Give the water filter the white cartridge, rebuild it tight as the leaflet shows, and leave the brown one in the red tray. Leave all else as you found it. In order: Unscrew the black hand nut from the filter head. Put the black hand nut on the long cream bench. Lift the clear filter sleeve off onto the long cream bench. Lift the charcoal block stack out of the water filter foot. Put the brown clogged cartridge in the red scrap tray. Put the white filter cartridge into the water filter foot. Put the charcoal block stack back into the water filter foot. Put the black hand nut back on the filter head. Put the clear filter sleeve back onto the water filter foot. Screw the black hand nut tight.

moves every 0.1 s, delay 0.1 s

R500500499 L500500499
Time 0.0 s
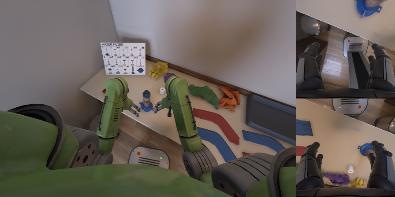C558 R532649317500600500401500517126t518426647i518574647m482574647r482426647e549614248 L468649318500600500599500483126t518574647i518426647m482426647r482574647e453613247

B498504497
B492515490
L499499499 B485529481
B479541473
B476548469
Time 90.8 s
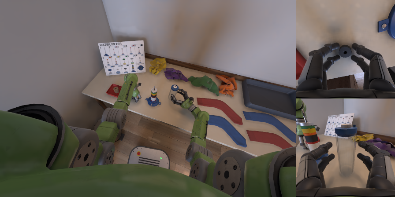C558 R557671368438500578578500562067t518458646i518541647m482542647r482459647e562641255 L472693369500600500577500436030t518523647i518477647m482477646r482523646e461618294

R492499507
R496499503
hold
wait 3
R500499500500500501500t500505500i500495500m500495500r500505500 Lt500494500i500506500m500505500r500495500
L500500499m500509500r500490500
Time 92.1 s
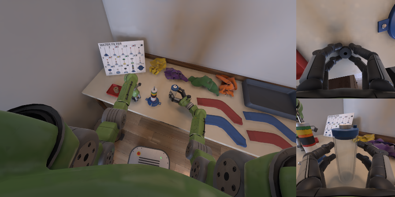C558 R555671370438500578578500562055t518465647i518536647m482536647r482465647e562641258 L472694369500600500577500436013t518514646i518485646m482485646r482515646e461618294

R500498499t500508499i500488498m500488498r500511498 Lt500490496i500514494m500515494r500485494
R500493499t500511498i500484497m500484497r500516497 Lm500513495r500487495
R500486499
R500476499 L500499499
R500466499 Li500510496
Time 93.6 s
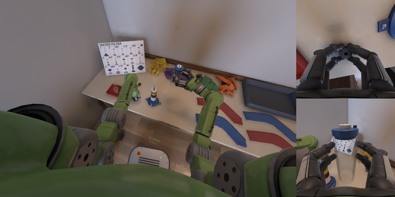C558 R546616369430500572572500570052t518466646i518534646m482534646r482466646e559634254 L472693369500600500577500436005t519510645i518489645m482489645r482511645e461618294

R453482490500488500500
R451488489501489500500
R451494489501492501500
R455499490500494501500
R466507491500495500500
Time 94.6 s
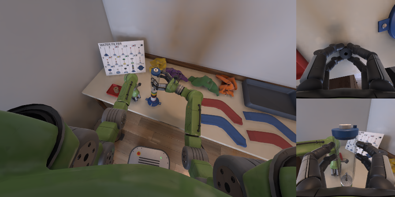C558 R514623362418500557557500582052t518466646i518534646m482534646r482466646e554636251 L472693369500600500577500436005t519510645i518489645m482489645r482511645e461618294

R500508499500499500500
hold
hold
hold
R500500498
R500501499
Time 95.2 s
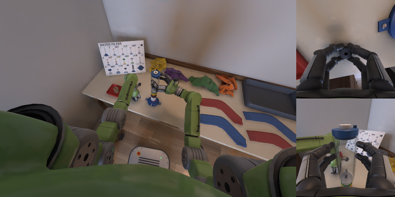C558 R514625362418500557557500582052t518466646i518534646m482534646r482466646e554636251 L472693369500600500577500436005t519510645i518489645m482489645r482511645e461618294

R500502499
R500503499
R500504499
R500504499
R500503499
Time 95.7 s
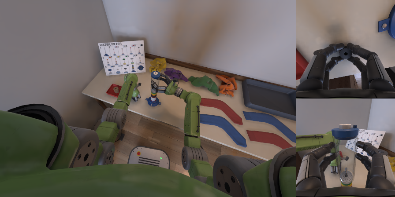C558 R514627362418500557557500582052t518466646i518534646m482534646r482466646e554637251 L472693369500600500577500436005t519510645i518489645m482489645r482511645e461618294

R500502499
R500501499
hold
hold
hold
R500504498
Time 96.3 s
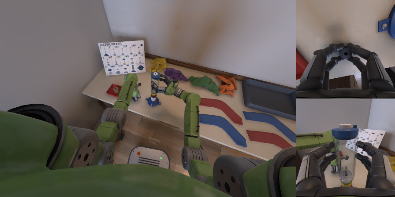C558 R514628362418500557557500582052t518466646i518534646m482534646r482466646e554637251 L472693369500600500577500436005t519510645i518489645m482489645r482511645e461618294

R500510498
R500520499
R500527499
R500532499
R500532499501501500500
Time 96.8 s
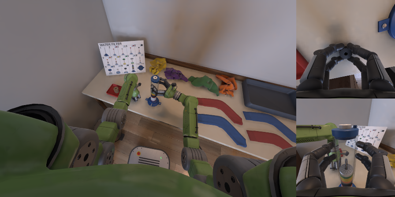C558 R514640362418500557557500582052t518466646i518534646m482534646r482466646e554639250 L472693369500600500577500436005t519510645i518489645m482489645r482511645e461618294

R500528499
R499522499
R499515499
R500510499
R500505499
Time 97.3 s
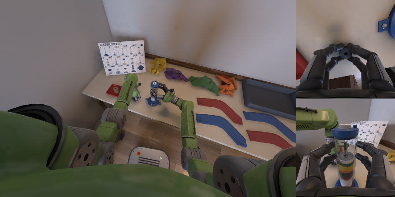C558 R514651362418499557557500582052t518466646i518534646m482534646r482466646e554640251 L472693369500600500577500436005t519510645i518489645m482489645r482511645e461618294

hold
hold
hold
R500501499
R500503499
R500504499
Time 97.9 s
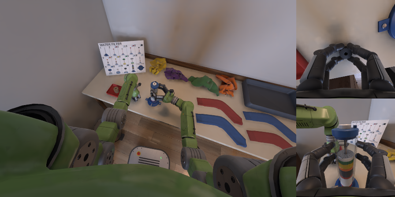C558 R514652362418500557557500582052t518466646i518534646m482534646r482466646e554640251 L472693369500600500577500436005t519510645i518489645m482489645r482511645e461618294

R500505499
R500507498
R500509498
R500508499
R500507500
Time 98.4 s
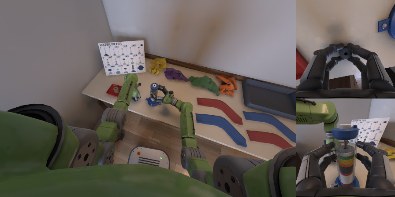C558 R514656362418499557557500582052t518466646i518534646m482534646r482466646e554641251 L472693369500600500577500436005t519510645i518489645m482489645r482511645e461618294

R500506499
R500505499
R500502499
hold
hold
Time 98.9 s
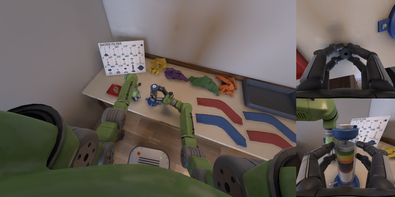C558 R514659362418500557557500582052t518466646i518534646m482534646r482466646e554641252 L472693369500600500577500436005t519510645i518489645m482489645r482511645e461618294

R500501499 L500493499500499500500
R500503499 L500486499501497501500
R500505499 L500475499501495501500
R501507499 L500465499500493500500
R501506499499500500500 L500455499499491500500
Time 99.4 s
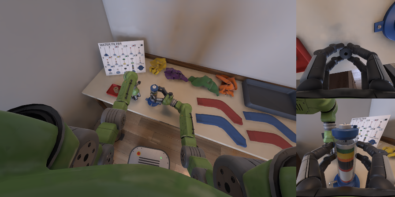C558 R514661362418500557557500582052t518466646i518534646m482534646r482466646e554641253 L472684369500600501581501441005t519510645i518489645m482489645r482511645e461615292

R500504499 L500449499499491500500
R500502499500500499500 L500447499500492500500e500481503
L500446499500491500500
L501446499499491500500
L504447499499491500500
